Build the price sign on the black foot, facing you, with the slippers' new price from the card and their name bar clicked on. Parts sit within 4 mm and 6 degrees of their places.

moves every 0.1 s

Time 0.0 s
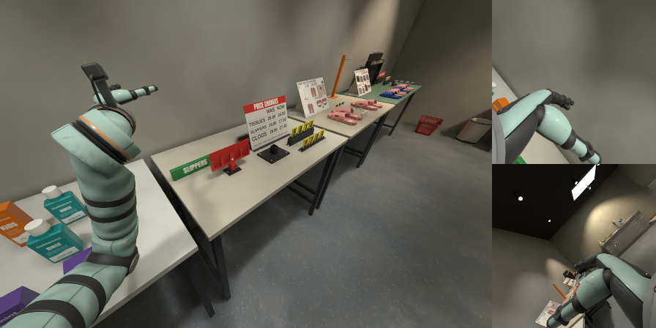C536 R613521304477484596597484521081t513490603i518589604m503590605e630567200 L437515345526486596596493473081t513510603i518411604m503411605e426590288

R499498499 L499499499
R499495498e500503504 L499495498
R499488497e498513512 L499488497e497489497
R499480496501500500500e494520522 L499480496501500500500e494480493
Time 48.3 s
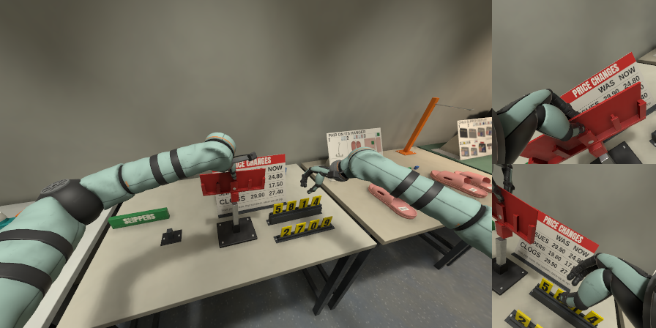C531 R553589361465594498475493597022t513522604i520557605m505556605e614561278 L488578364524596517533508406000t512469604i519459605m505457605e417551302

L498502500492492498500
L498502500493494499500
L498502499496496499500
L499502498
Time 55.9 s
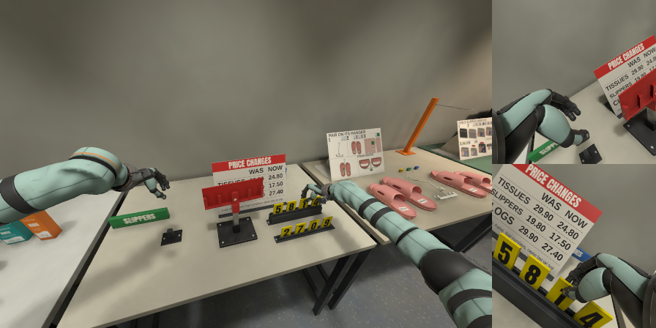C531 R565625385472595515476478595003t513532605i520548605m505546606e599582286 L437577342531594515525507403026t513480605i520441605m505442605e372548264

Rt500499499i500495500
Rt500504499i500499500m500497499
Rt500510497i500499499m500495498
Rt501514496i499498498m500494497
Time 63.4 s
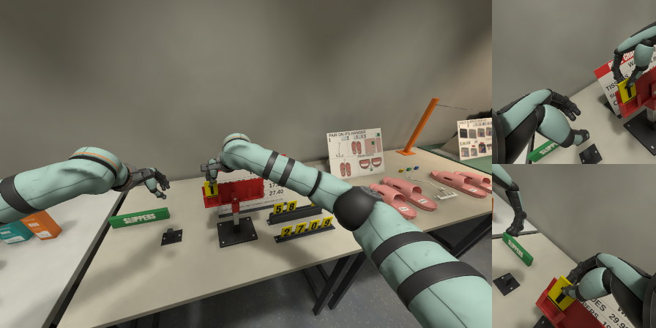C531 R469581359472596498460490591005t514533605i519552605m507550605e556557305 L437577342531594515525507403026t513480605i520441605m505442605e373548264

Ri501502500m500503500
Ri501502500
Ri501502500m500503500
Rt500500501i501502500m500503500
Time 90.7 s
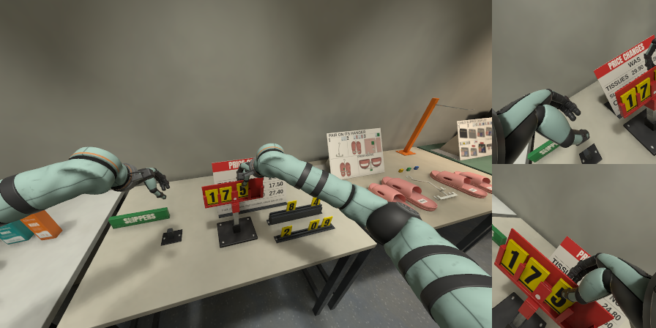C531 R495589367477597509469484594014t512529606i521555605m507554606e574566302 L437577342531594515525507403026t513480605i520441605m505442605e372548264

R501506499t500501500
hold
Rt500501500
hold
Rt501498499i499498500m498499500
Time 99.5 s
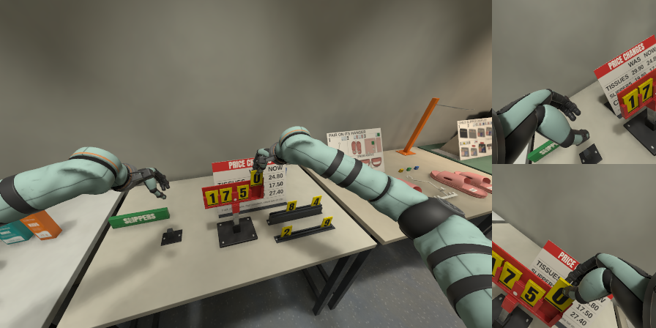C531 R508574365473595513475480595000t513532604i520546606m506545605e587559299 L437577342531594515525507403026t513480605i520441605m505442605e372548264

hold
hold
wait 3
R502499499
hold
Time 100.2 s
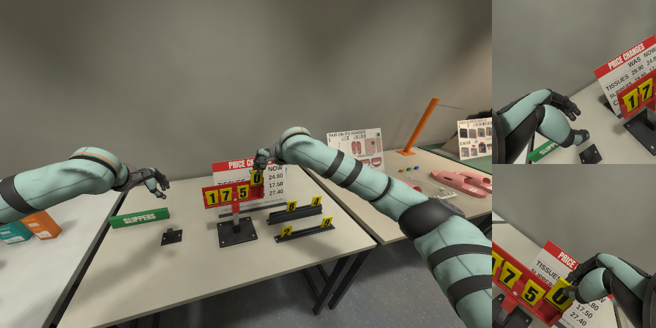C531 R509574365473595513475480595000t513532604i520546606m506545605e587559299 L437577342531594515525507403026t513480605i520441605m505442605e372548264

hold
hold
R500502501499501499500
R499506504
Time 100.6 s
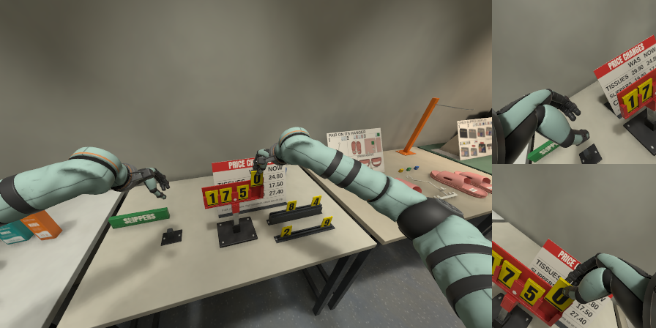C531 R508575366474596512476481595000t513532604i520546606m506545605e586559300 L437577342531594515525507403026t513480605i520441605m505442605e372548264

R499507505499500499500
R500507505499500499500
R501507502
R501506499
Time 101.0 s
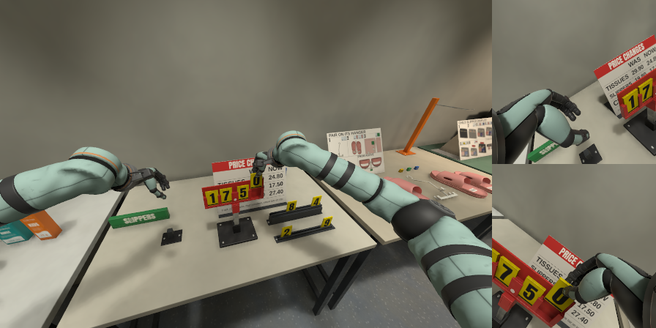C531 R508579368475596511476483595000t513532604i520546606m506545605e585561300 L437577342531594515525507403026t513480605i520441605m505442605e372548264

R501505499
R501504499
R500502501
R499500503
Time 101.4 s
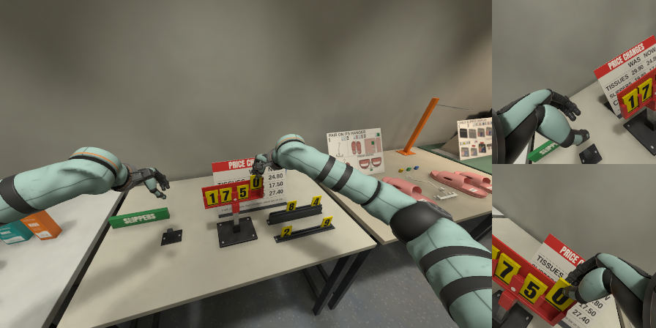C531 R508581369475596511476482595000t513532604i520546606m506545605e584562300 L437577342531594515525507403026t513480605i520441605m505442605e372548264

R499499504
R500499504
Rt500509497i499496498m499495497
hold
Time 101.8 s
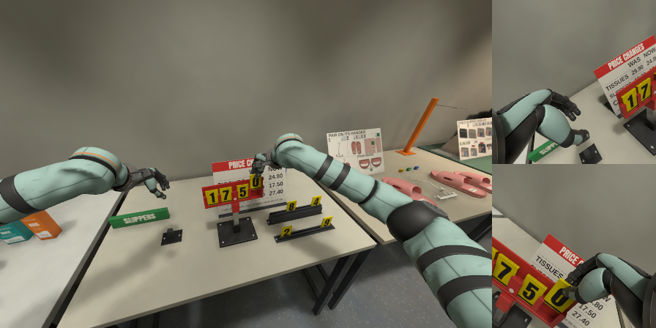C531 R507581370475596511476483595001t513532605i520545605m505545605e583562301 L437577342531594515525507403026t513480605i520441605m505442605e372548264

hold
hold
Rt501500500i500503500m501503500
Rt500501500
Rt500501500
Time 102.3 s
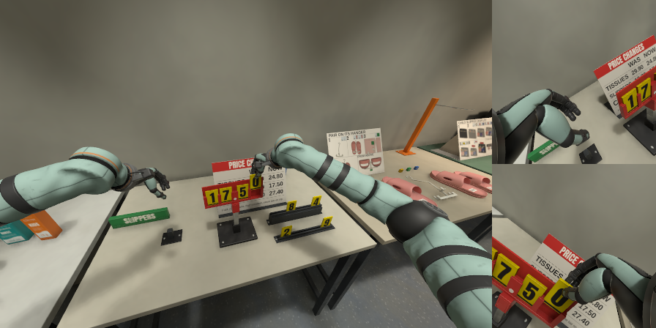C531 R507581370475596511476482595004t513530605i520547605m505547605e583562301 L437577342531594515525507403026t513480605i520441605m505442605e372548264

Ri500503500m500503500
hold
Rt500502499i500502500m500503500
Ri501502500m500503500
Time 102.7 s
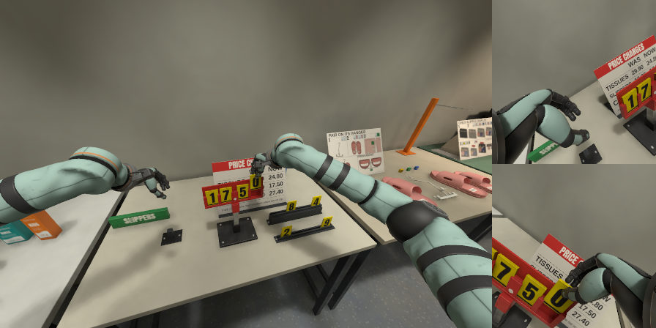C531 R507581370475596511476482595008t513530605i520550605m506550605e583562301 L437577342531594515525507403026t513480605i520441605m505442605e372548264

Ri501502500
Ri500502500m500503500
Rt500501500i500502500m500503500
Ri500503500m500503500
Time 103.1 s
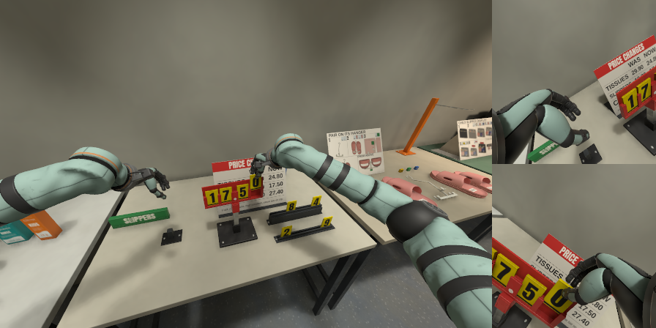C531 R507581370475596511476482595011t513529605i520552605m506553605e583562301 L437577342531594515525507403026t513480605i520441605m505442605e372548264

Rm500503500
R501500499t500501500i501503500
R501505499
R500510499t500501500
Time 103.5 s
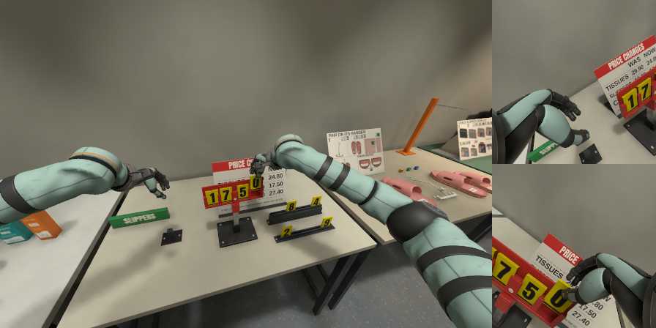C531 R508582370475596511476482595015t513528605i521555605m506556605e583563300 L437577342531594515525507403026t513480605i520441605m505442605e372548264

R500513499
R501514499
R501513499t500501499
R501511499t500501500
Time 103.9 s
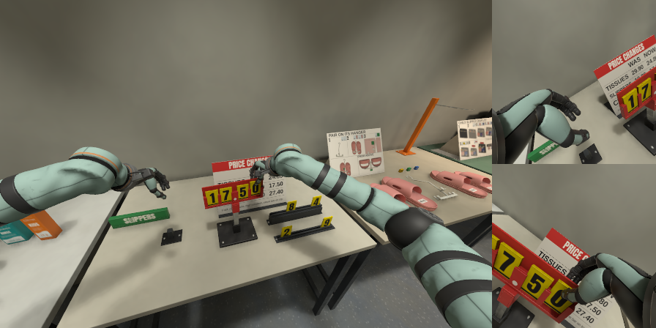C531 R507589370475596511476482595016t512528605i521556605m506556605e583567300 L437577342531594515525507403026t513480605i520441605m505442605e372548264

R501506499
Rt500501500
hold
hold
Rt500494498i499501500m500501500 Lt500505500i500494500m500494500
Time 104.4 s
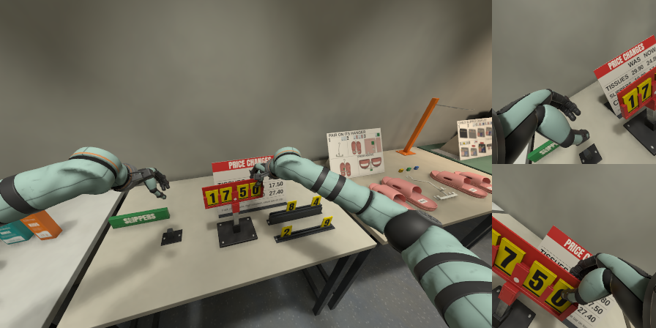C531 R507590370475596511476482595016t512527605i521556605m506556605e583568299 L437577342531594515525507403026t513480605i520441605m505442605e372548264

Rt500493498 Lt500507500i500493500m500493500
Rt500493498 Lm500494500
Rt500497500
Rt500500501
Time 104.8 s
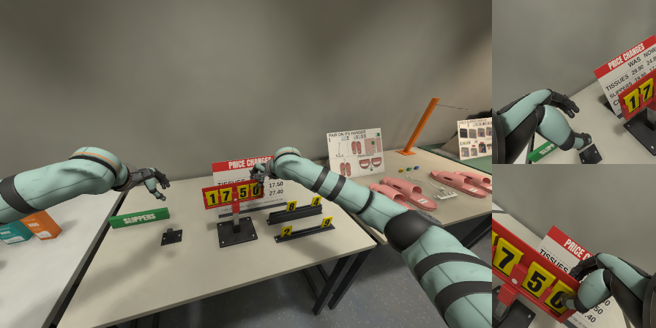C531 R507591370475596511476482595024t512521604i520557605m506557605e583568299 L437577342531594515525507403039t513487605i520435605m505435605e372548264

hold
hold
hold
R501494498 L498500501
R501487497 L492504504501500501500
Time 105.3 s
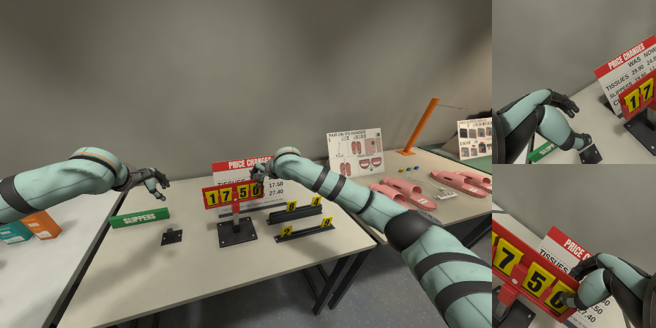C531 R507590370475596511476482595023t512522605i520557605m506557605e583567299 L436577342531594515525507403040t513487605i520434605m505435605e372548264

R502477496 L483510508501499503500
R502467494 L473518514502499505500
R508466494 L466522518503499506500
R519472495 L464524519503499507500
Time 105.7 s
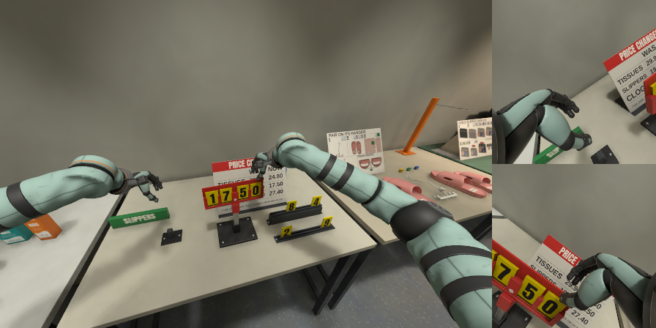C531 R509578368475596512476482595023t512522605i520557605m506557605e585561300 L425585349525595518525511404040t513487605i520434605m505435605e371551261

R532481497 L464525520503498507500
R545491499500500500500 L464525521503498507500
R553498501 L464525521503499507500
R554500502 L464525520503499507500
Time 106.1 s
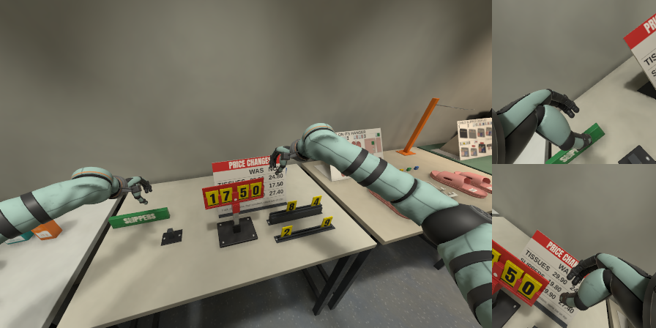C531 R527573368475596512476482595023t512522605i520557605m506557605e597559294 L408597359515596521525517405040t513487605i520434605m505435605e371557261

R552500502 L463525520503498507500
R549501502 L463525520503498507500
R541501501 L463526520503499507500
R528499500 L464527520503499507500
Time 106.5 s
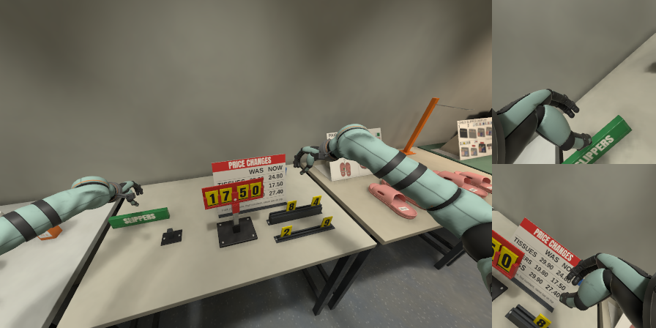C531 R548574370475596512476482595023t512522605i520557605m506557605e608559286 L390609368505597525525523406040t513487605i520434605m505435605e373564264

R516499500 L468530518504498507500
R507499500 L475534514504498507500
L483532509503499507500
L493523504502499505500
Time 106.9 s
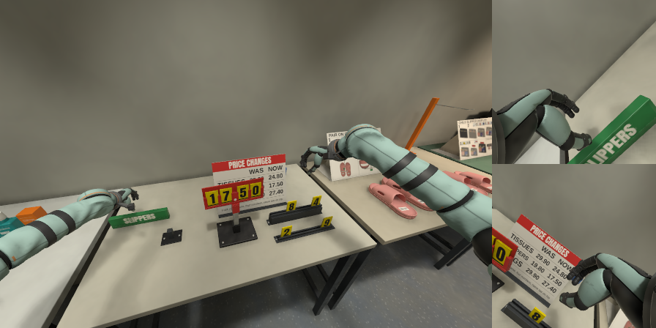C532 R553574370475596511476482595023t512522605i520557605m506557605e609559284 L378623375495596529524529407040t513487605i520434605m505435605e378572268

L499513500502499503500
L501505498
hold
hold
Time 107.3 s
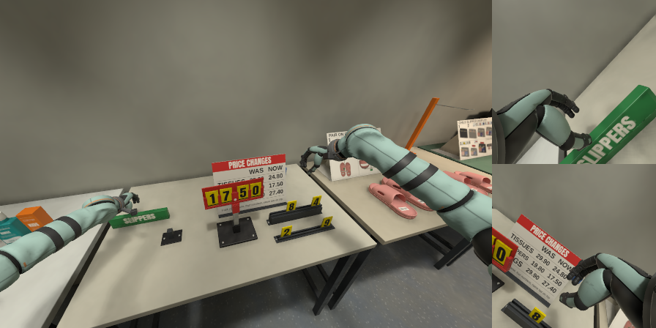C531 R552574370475596512476482595023t512522605i520557605m506557605e609559285 L378627375492595530524531408040t513487605i520434605m505435605e379576268

hold
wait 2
L501497500
hold
hold
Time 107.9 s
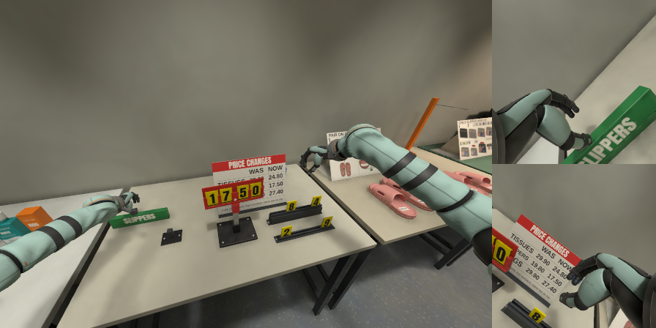C531 R552574370475596511476482595023t512522605i520557605m506557605e609559285 L378627376492595530524531408040t513487605i520434605m505435605e379576269

hold
L501504499
L501510499
L502514499
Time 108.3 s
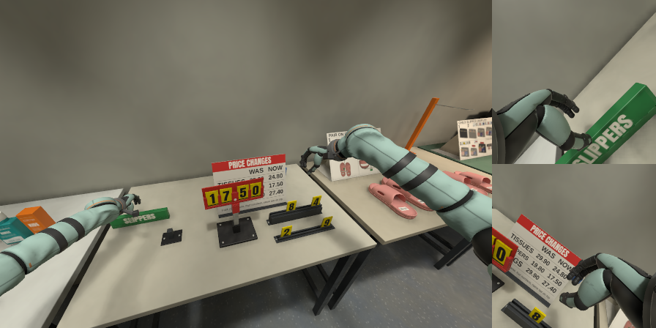C531 R552574370475596512476482595023t512522605i520557605m506557605e609559285 L378631376493595530524531408040t513487605i520434605m505435605e380577269

L501516499
L501516499
L500516498
L500513498
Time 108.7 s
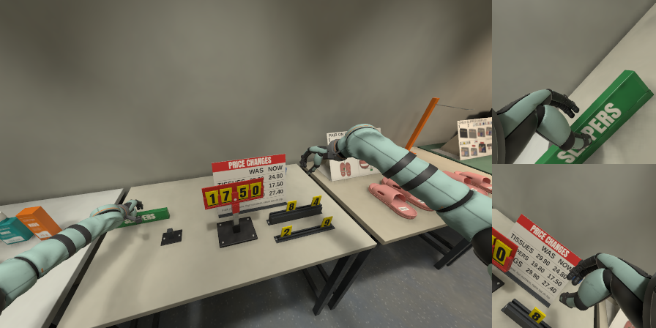C531 R552574370475596511476482595023t512522605i520557605m506557605e609559285 L378639376493595530524531408040t513487605i520434605m505435605e383582270

L501509499
L501504499
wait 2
Lt500496500i500503500m500503500
Lt500494500i500505500m500505500
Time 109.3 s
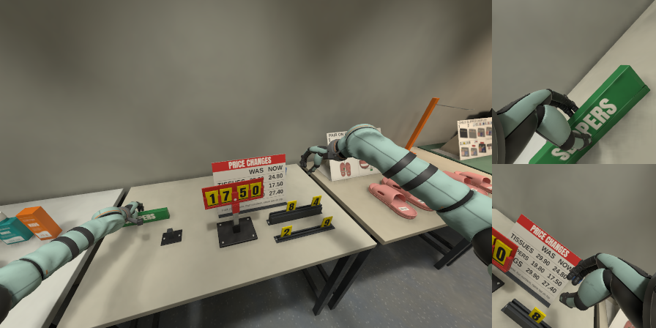C531 R552574370475596511476482595023t512522605i520557605m506557605e609559285 L378641376492595530524531408039t513487605i520435605m505435605e384583270

Lm500505500
L501499499t500495500i500505500m500505500
Lt500496500i500504500m500505500
Lt500496500i500504500m500506500
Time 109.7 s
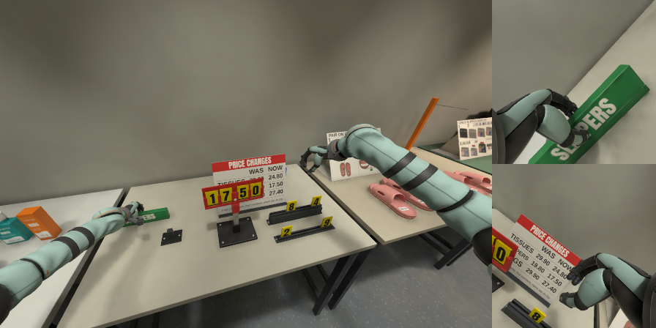C531 R552574370475596511476482595023t512522605i520557605m506557605e609559285 L378641376492595530524531408026t513480605i520441605m505442606e384583270

Lt500496500i500504500m500506500
Lt500495500i500504500m500506500
Lt500498500i500505500m500506500
Lt500501499i500505500m500501499
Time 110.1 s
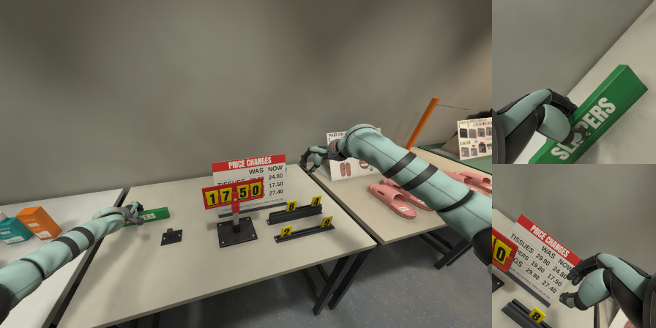C531 R552574370475596511476482595023t512522605i520557605m506557605e609559285 L378641376492595530524531408018t513478605i520446605m505447606e384583270

Li500505500m500500499
Lt500493499i500500499m500503499
Lt501487498i500501499m500506498
Lt501484496i499503498m500508497
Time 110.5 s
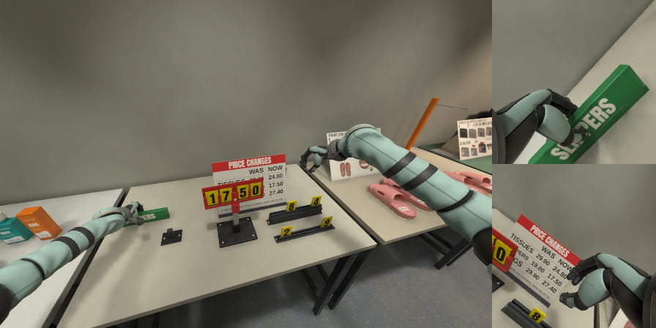C531 R552574370475596511476482595023t512522605i520557605m506557605e609559285 L378641376492595530524531408017t513477605i520447605m506448606e384583270

Lt501486496i499505498
Lm499508497
hold
hold
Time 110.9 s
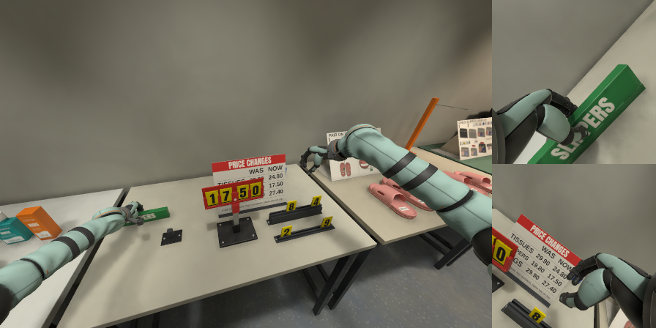C531 R552574370475596511476482595023t512522605i520557605m506557605e609559285 L378641376492595530524531408016t513476604i520447605m505448605e384583270

L500496499e500495503
L500490499
L502481498
L507469498
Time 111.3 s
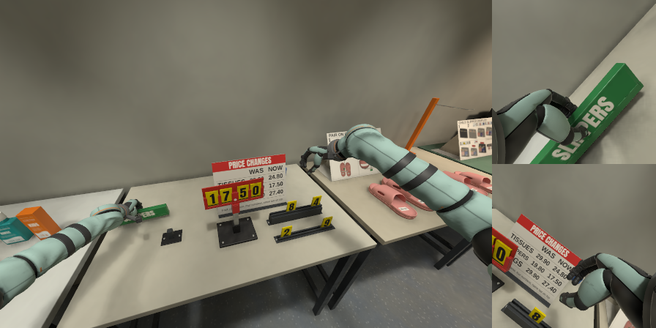C531 R552574370475596511476482595023t512522605i520557605m506557605e609559284 L379636376492595530524531408015t513476604i520447605m505448605e382581270

L514459497
L526460496499500500500
L538464495
L544466495
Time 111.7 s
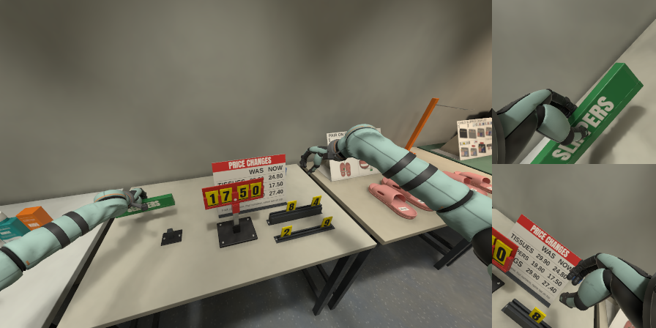C531 R552574370475596511476482595023t512522605i520557605m506557605e609559285 L392619374492595530524531408015t514476604i520447605m505449605e379575269

L545467496500499500500
L545468495e506494512
L545468495e508493515
L545468495e512495518
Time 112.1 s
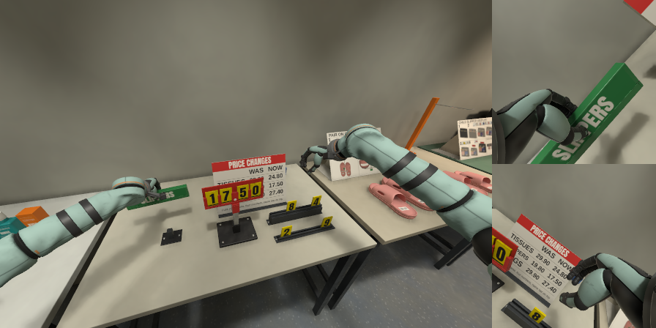C532 R552574370475596511476482595023t512522605i520557605m506557605e609559284 L411605373492595530525531408015t514476604i520447605m505449605e381572273

L546468495e515496520
L545468495
L545468495499500500500
L545468495
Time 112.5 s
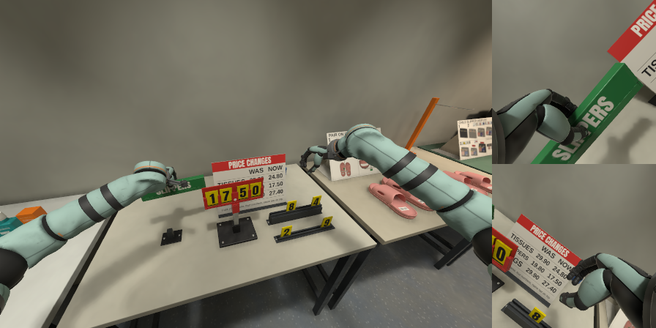C532 R552574370475596511476482595023t512522605i520557605m506557605e609559285 L431592371492595529525530408015t514476604i520447605m505449605e388570282

L544468494
L544468494500499499500t499487496i500504499
L544469495
L544469495e532485524
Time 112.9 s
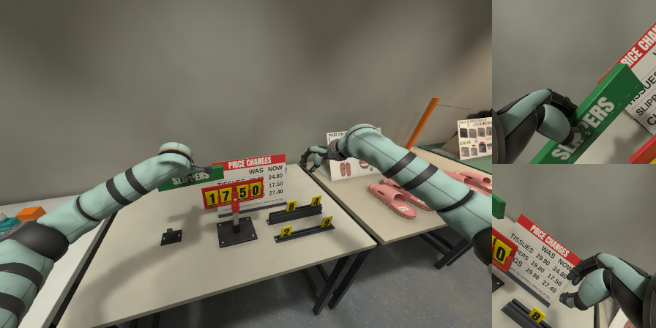C532 R552574370475596511476482595023t512522605i520557605m506557605e609559284 L451578369492595529526530408015t513476604i520447605m505448605e400567292

L544468494
L544468494
L544469494
L545471493
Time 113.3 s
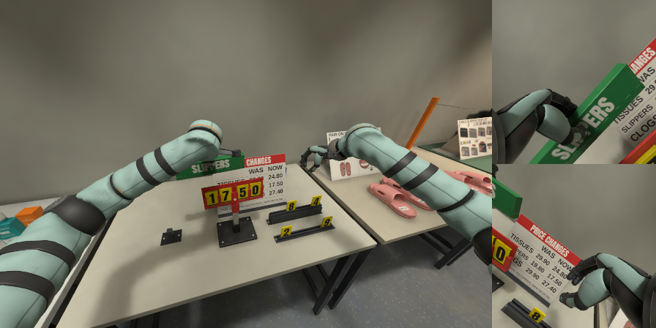C532 R552574370475596511476482595023t512522605i520557605m506557605e609559284 L471565367492595529526530408015t513476604i520447605m505448605e415559301

L544474492500500500500
L538486491
L530499490500499500500
L518511493
